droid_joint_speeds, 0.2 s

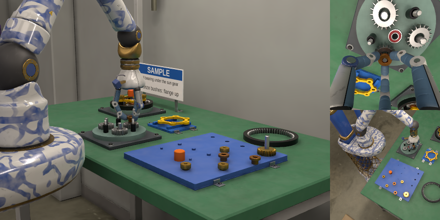R joints -21 33 -1 105 1 42 -69, 492 153 885, 0 0 -100, 5 100 0, 22, tips 0 -19 146, 17 9 146, -16 9 146. Torso joints 527. Base. Camera -350 -1003 1223, 63 74 -22, 76 -65 0

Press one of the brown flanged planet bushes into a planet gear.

[0.00, 0.05, -0.01, 0.00, -0.01, -0.04, 0.01, 0.95, 0.000, 0.000, 0.000, 0.000, 0.000, 0.000, 0.000, 0.000, 0.000, 0.000, 0.000, 0.000, 0.00]
